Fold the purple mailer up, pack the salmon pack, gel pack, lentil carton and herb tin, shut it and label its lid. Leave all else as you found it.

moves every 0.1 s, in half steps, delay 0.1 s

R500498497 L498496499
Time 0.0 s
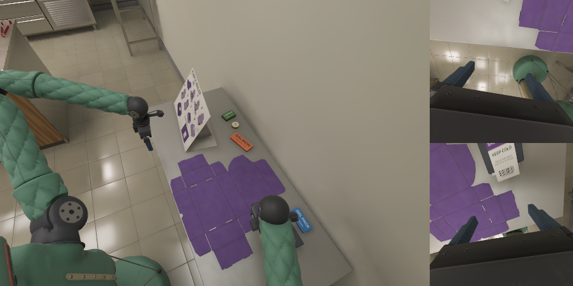C554 R550701296500600500529500404110e542662171 L430705400500600500529500404110e307620395

R498494499
R497490498e501498508 L498490496e512496511
R497482498e501490508 L498482496e512488511
R498474496e501482508 L498474496e512480511
R500468497e501476508 L497468498e512476511
R500462497e501468508 L498462499e512468511
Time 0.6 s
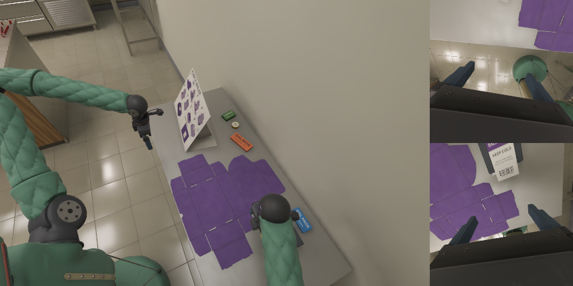C554 R550696296500600500529500404110e542657171 L430700400500600500529500404110e307615394

R497458498e501464508 L498456499e512464511
R497450498e501460508 L500450497e510462510
R500446497e500460510 L498446496e510462510
R500450497e502462511 L497450498e510464510
R498456499e503464510 L498454499e512464511
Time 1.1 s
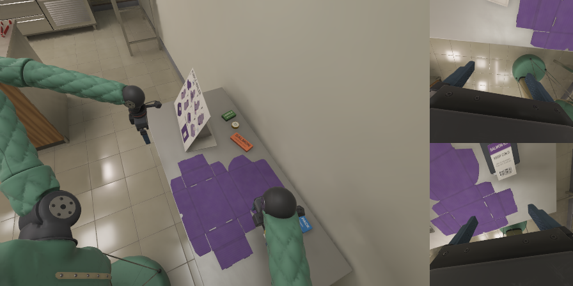C554 R550683296500600500529500404110e542645171 L430688400500600500529500404110e307604394

R498456499e501462508 L500454497e512464511
R500458497e501464508 L500458497e513464512
R498458496e501466508 L498458496e512464511
R498458496e501466508 L498458496e512464511
R498458496e503466510 L497456498e512466511
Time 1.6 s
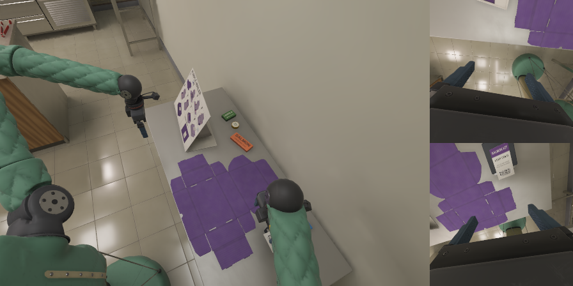C554 R550672296500600500529500404110e542634171 L430677400500600500529500404110e307593394

R498458499e503464510 L498456499e513464512
R498458499e503464510 L498458499e513464512
R498460496e503466510 L498460496e513464512
R498456496e501464508 L498456496e512464511
R498454496e502464511 L498454496e512464511
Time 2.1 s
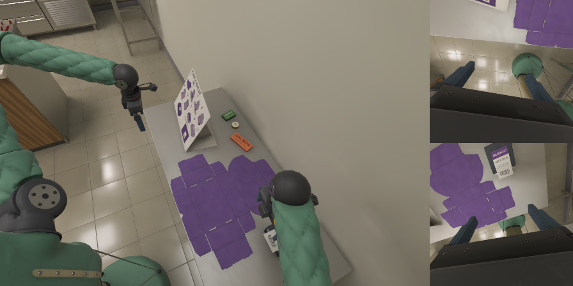C554 R550662296500600500529500404110e542623171 L430667400500600500529500404110e307581394

R497456498e502464511 L497456498e513466512
R498460499e502466511 L497460498e513466512
R500460497e502466511 L500458497e515466514
R498460496e503466510 L500458497e515466514
R498456496e503464510 L500456497e513464512
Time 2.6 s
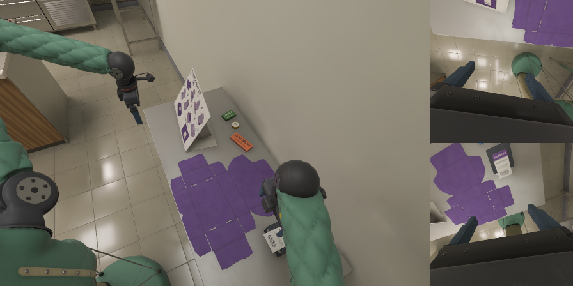C554 R550651296500600500529500404110e542612171 L430656400500600500529500404110e307571394

R498456496e502464511 L497456498e513464512
R498454496e502462511 L497454498e512462511
R497458498e502464511 L498458496e513464512
R498460499e502466511 L498460496e515466514
R500460497e502466511 L498458496e515466514
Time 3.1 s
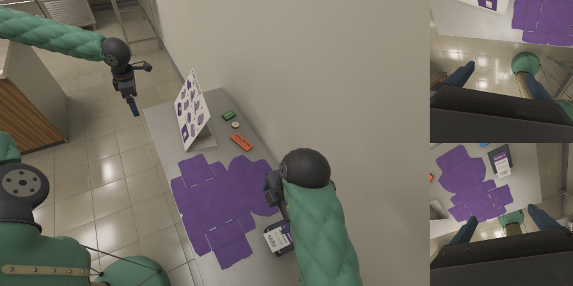C554 R550640296500600500529500404110e542601171 L430645400500600500529500404110e307559394

R498458496e502466511 L497456498e513466512
R498456496e502464511 L497456498e513466512
R498458496e502466511 L498458496e515466514
R498458496e502466511 L498458496e515466514
R497458498e502466511 L500458497e515466514
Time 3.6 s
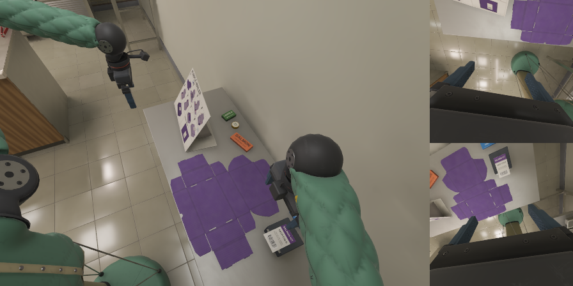C554 R550630296500600500529500404110e542591171 L430634400500600500529500404110e306549394

R498458499e502466511 L498458499e515466514
R500460497e502466511 L497460498e515466514
R498458496e502466511 L498458496e515466514
R498460496e502466511 L498458496e515466514
R498464496e502468511 L498464496e515468516
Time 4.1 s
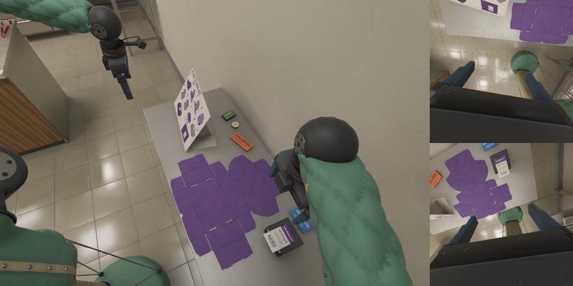C554 R550618296500600500529500404110e542580171 L430623400500600500529500404110e306538394

R498468496e503470510 L498468496e517468518
R497478498e503482510 L497478498e516478515
R497486498e502492511 L497486498e515490514
L498492496
hold
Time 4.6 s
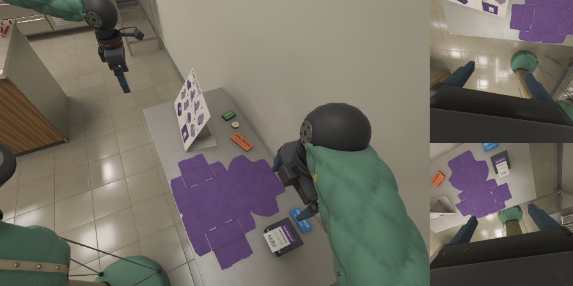C554 R550613296500600500529500404110e542574171 L430618400500600500529500404110e307532394

R498496496
hold
hold
B499502501
B498508504
B496517508
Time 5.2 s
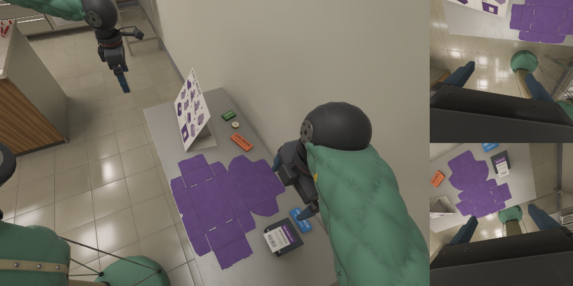C554 R550613297500600500529500404110e542574173 L430618400500600500529500404110e305532395

B493526512
B491533515
B490538518
B489541520
B489543520
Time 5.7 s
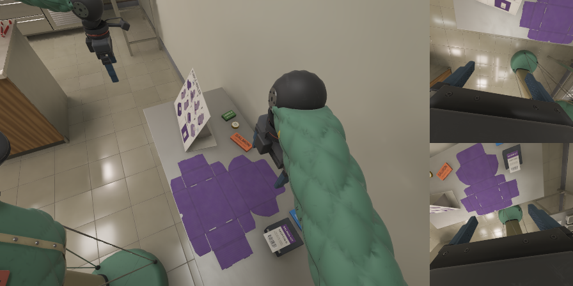C554 R534613325500600500535500406110e535574200 L408618421500600500535500406110e285532406

L501494493 B489541519
B490537518
B492531516
B494525512
B496517508
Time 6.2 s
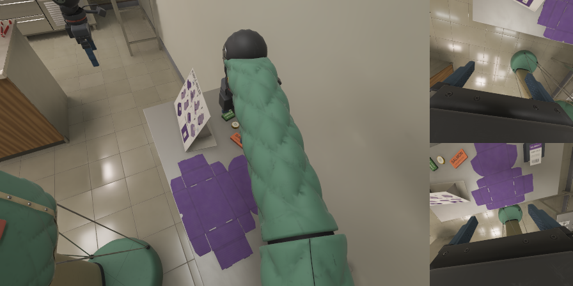C554 R519613349500600500540500408110e527575224 L388618437500600500540500409110e265532417

hold
hold
hold
hold
hold
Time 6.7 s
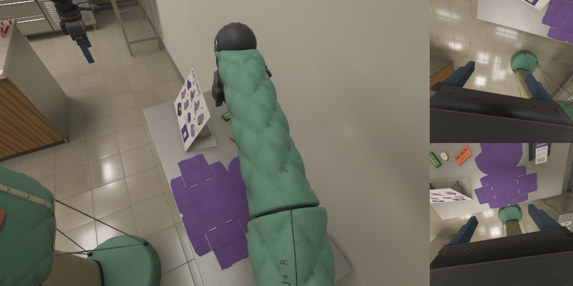C554 R518613352500600500541500409110e526575227 L385618439500600500541500409110e263532418

hold
hold
hold
hold
hold
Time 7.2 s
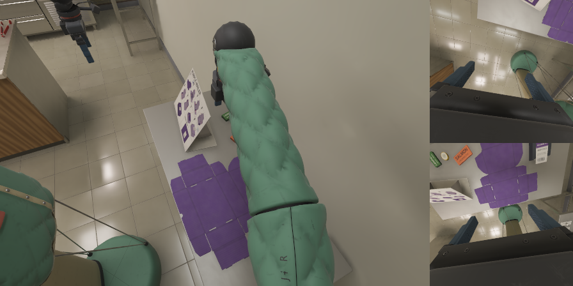C554 R517613354500600500541500409110e526574228 L384618440500600500541500409110e263532418

R500498494 L500496494 E493505
E471519
E444537
E425550
R497496497 E428548
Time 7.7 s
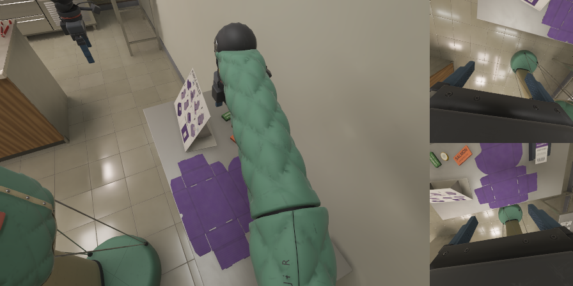C554 R517613353500600500541500409110e526574228 L385618440500600500541500409110e263532418

E450533
hold
hold
hold
hold
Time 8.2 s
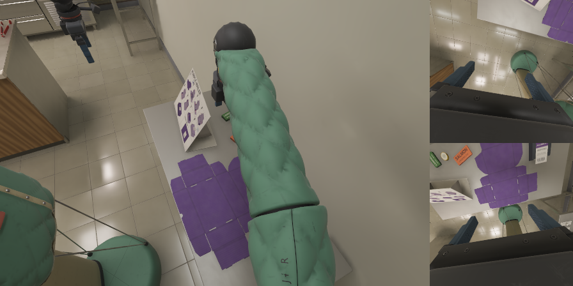C554 R517613353500600500541500409110e526574228 L385618440500600500541500409110e263532418

hold
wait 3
L499498497
L500500500
L504504502499498497500e510522526
L505506504e510530531
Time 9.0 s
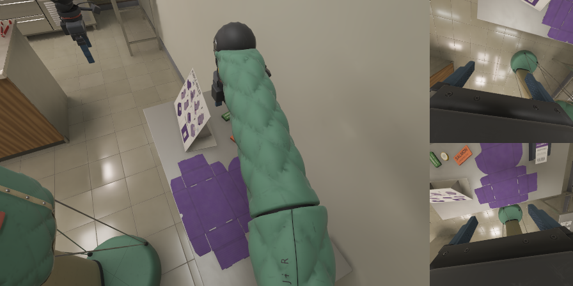C554 R517613353500600500541500409110e526574228 L385619441501600499542499409110e263533419

L505506504496498498500e512530532
L507508505496498498500e513532534
L508512508497496497500e513536536
L511514509497496497500e514540539
L513516510497496497500e517544540
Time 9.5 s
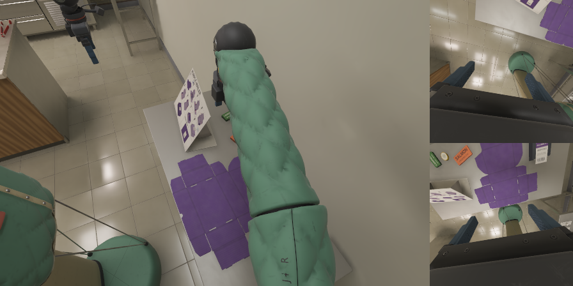C554 R517613353500600500541500409110e526574228 L387622443503600496544495410110e263541424

L516518509497496497500e518552543
L517522510497496497500e519558546
L519524511495496496500e523560547
L524526510495496496500e525562548
L526528509495496498500e530564550
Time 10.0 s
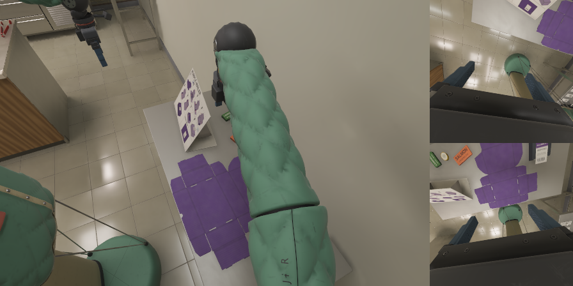C554 R517613353500600500541500409110e526574228 L393630447507599492548490413110e265554433

L528530510495496498500e532572551
L531532509495496498500e535576550
L537536505495498498500e537578551
L541536505495498498500e545576551
L544538504495496498500e551576549
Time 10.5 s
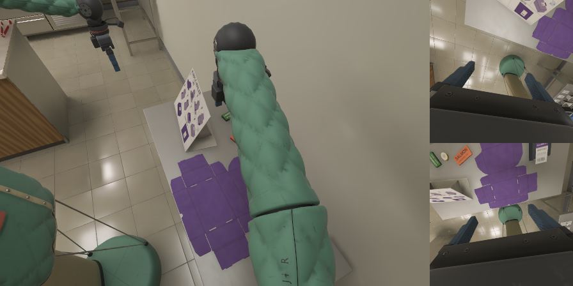C554 R517613353500600500541500409110e526574227 L402638450509599487550484415110e272571444

L548540501495496498500e553584548
L552538497495498498500e559584546
L553538493496498498500e562582543
L559540491496498500500
L562538488496498500500
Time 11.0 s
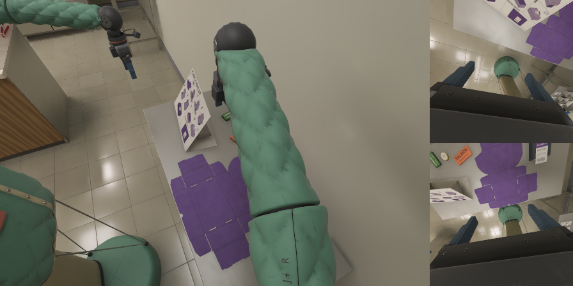C554 R517613353500600500541500409110e526574227 L416650451511598482552479417110e285590454

L566542485496500500500
L567538481496500500500
L571536479e589572531
L573534473499500502500e589566526
L576530470e601562523
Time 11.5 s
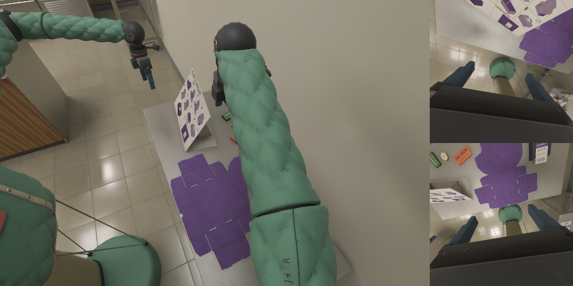C554 R517613353500600500541500409110e526574227 L435662447510597478552476418110e305607462

L576530466499502502500e601558518
L578528462499502502500e603552515
L576524461501502503500e603546510
L578522458e604544507
L577520455504502502500e604544502
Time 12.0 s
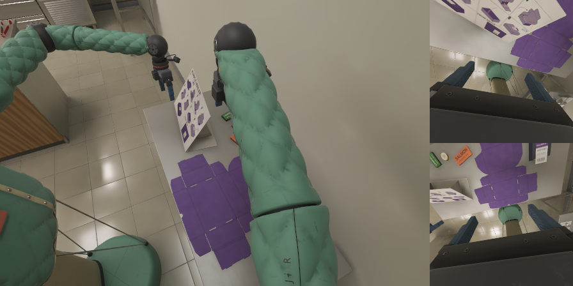C554 R517613353500600500541500409110e526574227 L457670438506597477551477417110e329618466

L576516452504504502500e610536498
L574514452504504502500e603532495
L573512449505504502500e606526492
L571510448505502502500e603520489
L569504447506504501500e600520485
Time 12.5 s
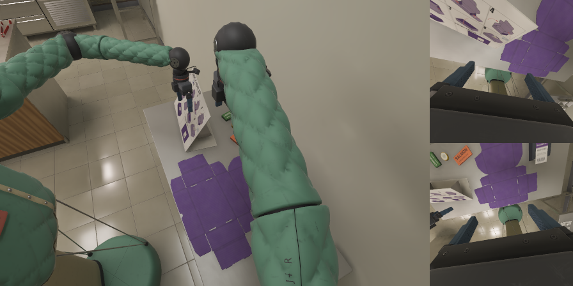C554 R517613353500600500541500409110e526574227 L478676426503598480549481415110e355625465

L562502449506504501500e595514483
L560502448506504501500e596510481
L560500448508502501500e592506479
L554498452508502501500e587506477
L550496450508504501500e583504475
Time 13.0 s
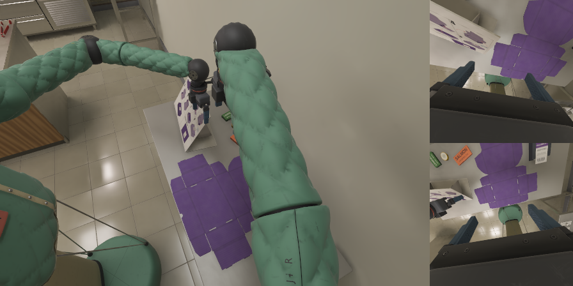C554 R517613353500600500541500409110e526574227 L497677412501599487547488413110e377626461

L547498453506504501500e577504475
L544496454507502499500e575502474
L541494457507502499500e570498474
L536494459507502499500e567502473
L533492464507502499500e560502474
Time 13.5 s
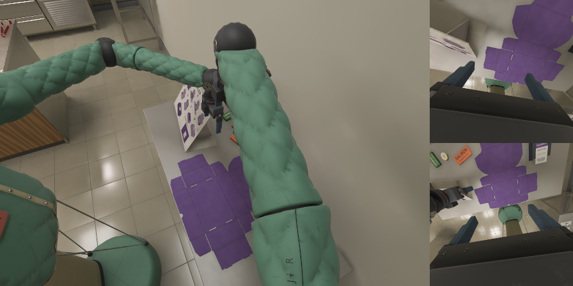C554 R517613353500600500541500409110e526574228 L509677401500600492545493411110e393625455

L529494465506502501500e557498475
L524492469506502501500e552494477
L521492472504502500500
L517494477504502500500
L513496480
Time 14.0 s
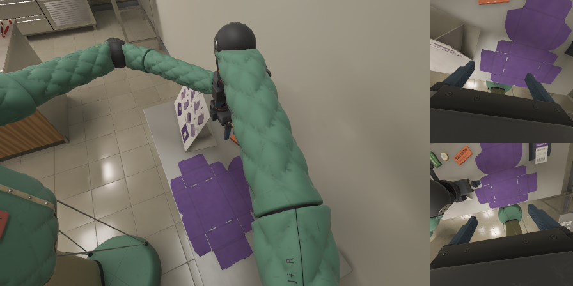C554 R517613353500600500541500409110e526574228 L516676394499600498543498410110e403623451

L512494483503500499500
L508494486503500499500
L504494491
hold
hold
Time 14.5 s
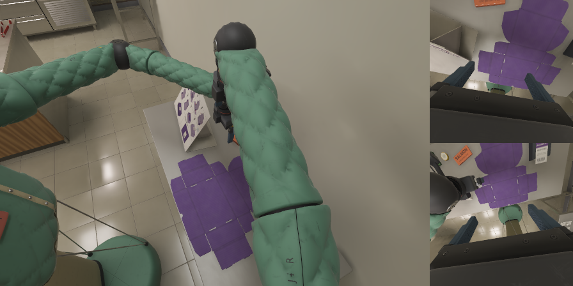C554 R517613353500600500541500409110e526574228 L519676391500600500543500410110e406623450

hold
hold
L498496495
L496494494
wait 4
R496498498502500501500
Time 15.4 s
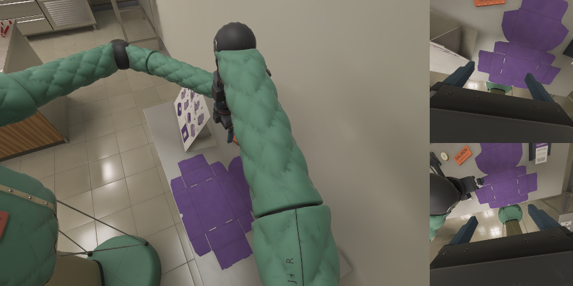C554 R517613353500600500541500409110e526574228 L518675391500600500543500410110e406623450

R491500500503502503500
R487502505506502507500e502514510
R483506510509504510500e502514510
R477506512509506515500e503518508
R474506515512506518500e504522506
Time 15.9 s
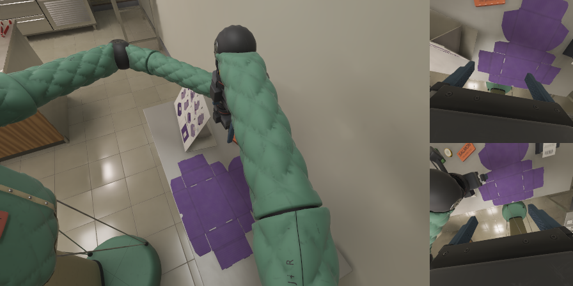C554 R513615356490599506537509408110e526575227 L518675391500600500543500410110e406623450

R468506519514508522500e504524506
R464506521516510524500e504526506
R464502523517512527500e504528506
R459498528518514530500e505534504
R456496531519516532500e505536504
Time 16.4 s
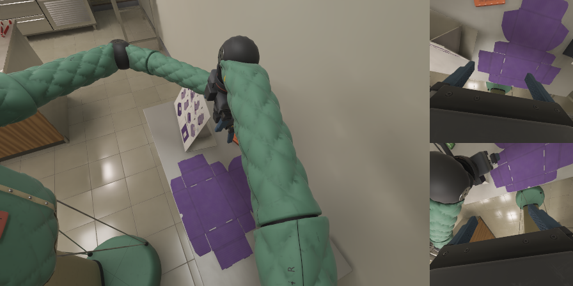C554 R503617364468592523522531407110e527580226 L518676391500600500543500410110e406623450

R456492531519520537500e504534500 L499496497
R459484534521524542500e504536500
R462480536519526546500e504540500
R469476536518530547500e504546500
R479472537515534550500e504548495
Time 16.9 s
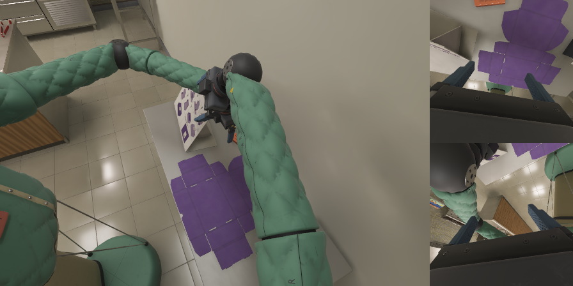C554 R494613373445571545488546412110e528587223 L518675391500600500543500410110e406623450

R492474538512540553500e503546493
R507476538508546556500e502546490
R520476535506548562500e503554488 Le514498493
R532476532505548563500e503558488
R547480527503550567500e499556487 Le512502492
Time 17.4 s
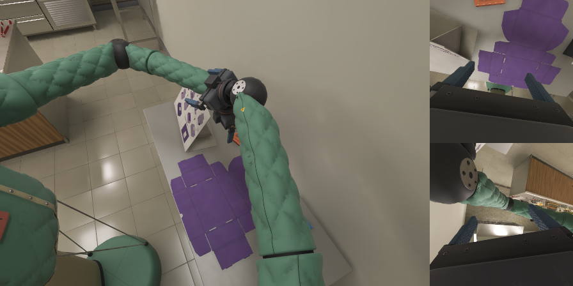C554 R497607385442535573432528432110e528596217 L518675391500600500543500410110e406621450

R560488522500550570500e499554487
R573494519500552574500e498556484
R584502513500554574500e497562488
R594514504499552576500e496564485
R602524497500554579500
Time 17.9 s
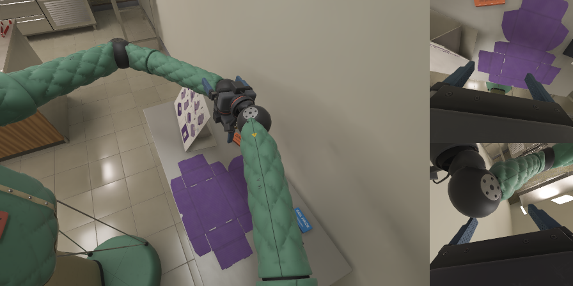C554 R518607390471504596409468474110e528607210 L518675391500600500543500410110e406622450

R598540491500552574500
R587552490500550570500
R568566495499548563500
R546574500498546554500e497546523
R527578503497542547500e497542531
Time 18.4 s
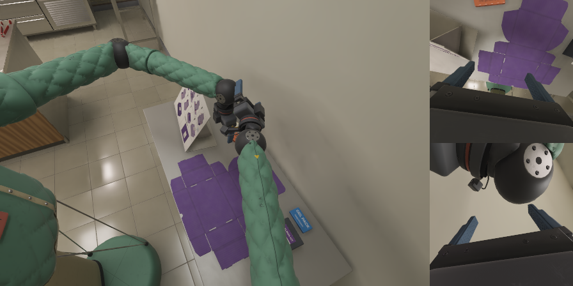C554 R541626389519503598447416513110e527618208 L518675390500600500543500410110e406622450

R521590498497542547500e496544533
R522606486495546550500e494548528
R524636469492548558500e491556525
R524672450488554567500e487564519
R521698428486558572500e484568512
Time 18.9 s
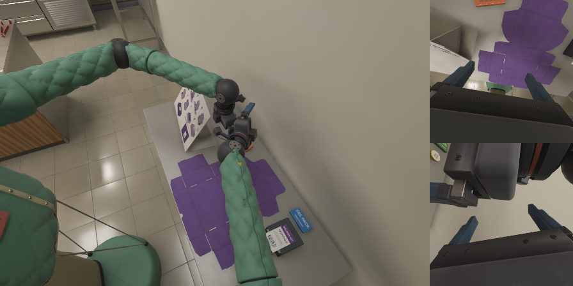C554 R547658384550526583500405530110e524631212 L518675391500600500543500410110e406622450

R520700410485562574500e483562504
R524662401484560565500e487544499
R528620401486554557500e492524492
R532584403486550551500e496510489
R531558411486544546500e498502490
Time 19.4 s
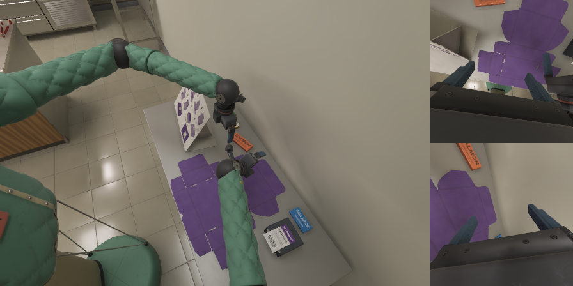C554 R555698359557568547567429523110e521641208 L518675391500600500543500410110e406622450

R525546415488542543500e500498491
R515536421489538539500e500498491
R510532423489536539500e499500493
R504526427490534537500e500500496
R498522436490532533500e499502497
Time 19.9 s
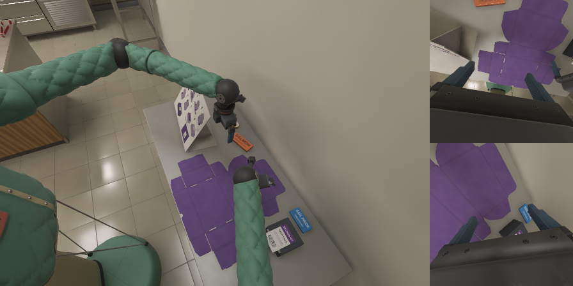C554 R559709338538590521592461499110e521640202 L518675390500600500543500410110e406622450

R494516440489528530500e498504499
R490510448490524528500e499502502
R488508453492524527500e501500503
R488506458494520524500
R487502464493516521500
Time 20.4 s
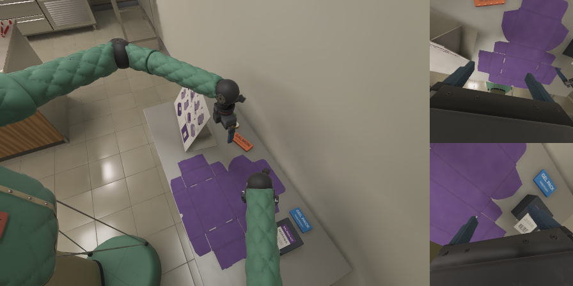C554 R557713324517598507597485479110e520639197 L518675390500600500543500410110e406622450

R488500468494516519500
R488498473495514517500
R489498475496510514500
R490496483495508511500e501500512
R492496488497506507500e504498515
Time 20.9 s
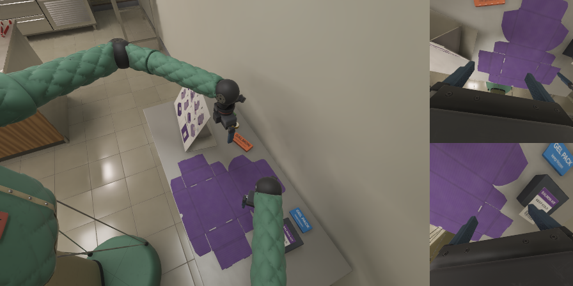C554 R554713317502600501595498467110e520639195 L518675390500600500543500410110e406622450

R495496491498504505500
R496498494
hold
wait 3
R496494498
hold
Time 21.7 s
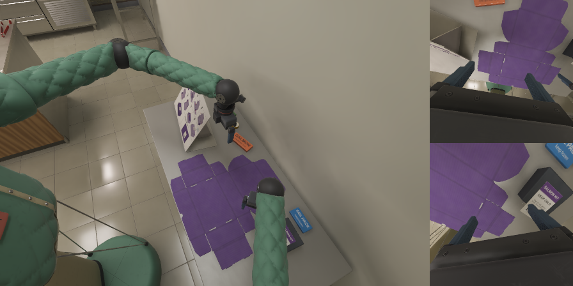C554 R554713316500600500594500466110e520638195 L518675390500600500543500410110e406622450

hold
hold
R496532500500500500460 L498538499500500500460
R496568500500500500460 L498580499500500500460
R498584499500500500460 L498598499500500500460
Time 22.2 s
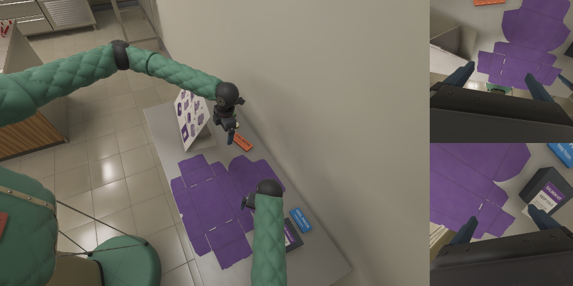C554 R553723316500600500594500466089e519642196 L518687390500600500543500410078e406626449

R500580500501500498460e492540529 L500598500501500498460e510544483
R498582499501500498460e492538529 L498598499501500498460e511542481
R496574498502500501460e492538529 L497594497501500498460e512546479
R496542498500500500461 L497592497500500500470e512548477
R498510499 L497592497e513548475
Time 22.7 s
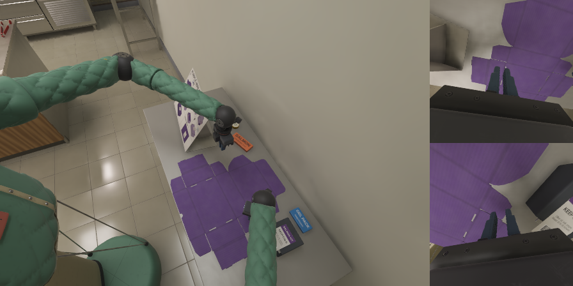C554 R554740316500600500594500466000e517650199 L519714390500600500543500410000e406638446

L497594501e513548475
L498596499501500498500e514548473
L498594499
L496590498
L498554499
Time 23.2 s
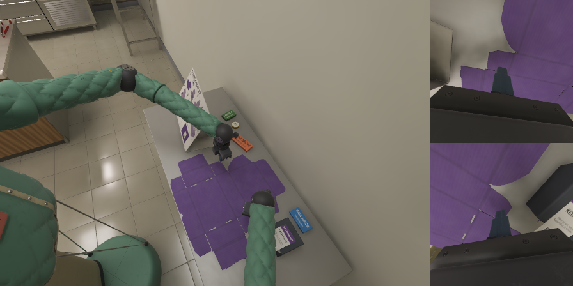C554 R554741316500600500594500466000e517650199 L518738390500600500543500410000e406649441

L498516499
L498496499
hold
R496502498 L496500498
R487526499 L486526498
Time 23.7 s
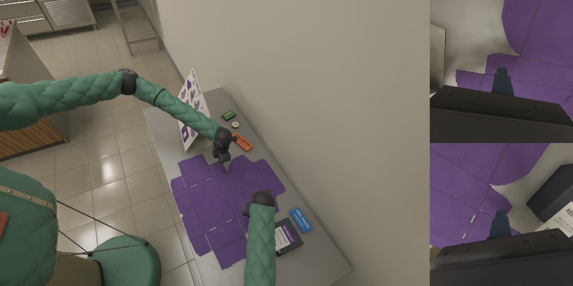C554 R553741316500600500594500466000e517650199 L518741390500600500543500410000e406651440

R477552498 L477552497
R481560498 L481560498e508528482
R495550498 L492550499
R497534497 L496534498
R496518498 L496516498
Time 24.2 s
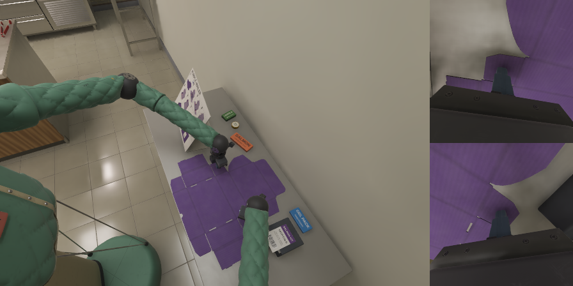C554 R551754316500600500594500466000e514657201 L515754390500600500543500410000e405656438

hold
R493506497 L495504498
R469506486 L473504488
R444506473 L446504474
R428504464500502500500e490506467 L431504468500502500500
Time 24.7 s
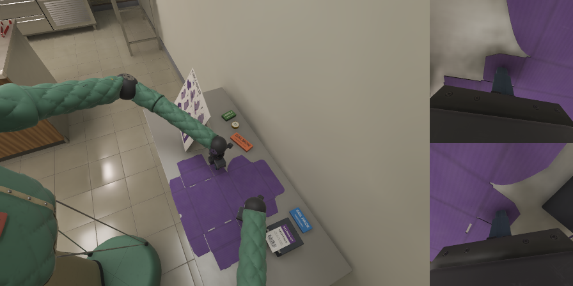C554 R546754314501600500594499466000e513657197 L510754388501600500543500410000e402656440

R427506463e490506467 L429504467
R428504464e489508471 L432502466
R432504466e488510473 L436502467
R434504466e488508473 L437502470499502502500
R436504467499502502500 L437502470
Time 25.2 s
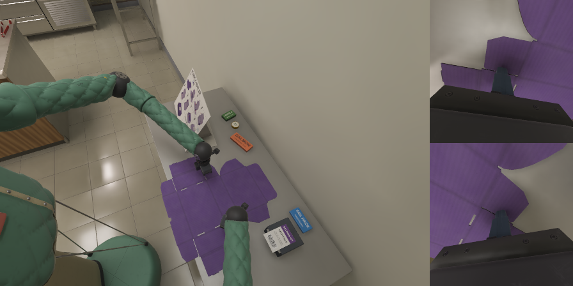C554 R526754304501600500594499465000e510657186 L491754378501600500541500409000e392657444

R450504474 L451502478
R468498484500498500500 L469500486498500499500e495502502
R487472494501492487500 L489484495491498490500e482492512
R502440501502488475526 L502464501483496479500
R495430502505486469500 L505454509479494473500
